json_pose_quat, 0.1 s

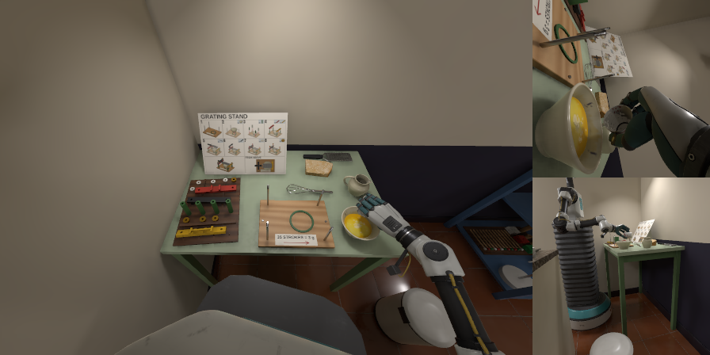R 491 -259 974, 78 13 -61, 24 84 48, 48, tips 14 15 125, 21 77 126, 4 78 125, -13 73 122, -28 90 109. Base. Head 14 49. Camera 66 15 1549, 64 17 -75, 25 -97 0
{"arm": {"position": [0.491, -0.259, 0.974], "rotation": [0.406, 0.217, 0.870, 0.176], "gripper": 0.048, "thumb": [0.014, 0.015, 0.125], "index": [0.021, 0.077, 0.126], "middle": [0.004, 0.078, 0.125], "ring": [-0.013, 0.073, 0.122], "little": [-0.028, 0.090, 0.109]}, "base": [0.000, 0.000, 0.000], "head": [0.250, 0.851]}

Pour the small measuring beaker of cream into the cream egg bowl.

{"arm": {"position": [0.495, -0.261, 0.975], "rotation": [0.313, 0.249, 0.899, 0.178], "gripper": 0.033, "thumb": [0.014, 0.028, 0.123], "index": [0.021, 0.070, 0.125], "middle": [0.004, 0.074, 0.124], "ring": [-0.013, 0.071, 0.121]}}
